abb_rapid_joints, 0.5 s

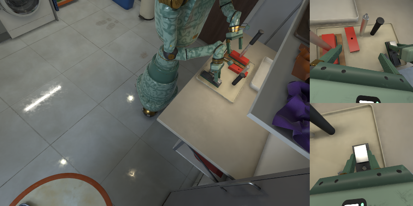R joints 16 1 -45 102 22 -108 70, 434 -31 906, 52 -3 -85, 11 -99 10, 36. L joints 10 45 -37 141 40 -93 71, 385 181 1007, 66 -18 -73, -26 -97 0, 110. Torso joints 431. Base. Camera 509 -954 1742, -23 46 -86, 71 68 18
T_ROB_R: MoveAbsJ [16.5,1.4,-44.7,101.8,21.6,-107.7,69.9], vmax, fine, tool0;
T_ROB_R: g_MoveTo 35.6;
T_ROB_L: MoveAbsJ [10.2,45.0,-37.1,140.6,40.3,-93.0,70.7], vmax, fine, tool0;
T_ROB_L: g_MoveTo 110.0;
Set_torso [431.5];
Set_base [0.0,0.0,0.0];

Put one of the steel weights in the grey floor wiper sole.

T_ROB_R: MoveAbsJ [14.6,6.5,-46.2,104.8,18.9,-97.4,70.7], vmax, fine, tool0;
T_ROB_R: g_MoveTo 1.0;
T_ROB_L: MoveAbsJ [10.2,45.0,-37.1,140.7,40.3,-93.0,70.7], vmax, fine, tool0;
Set_base [0.1,0.1,0.0];
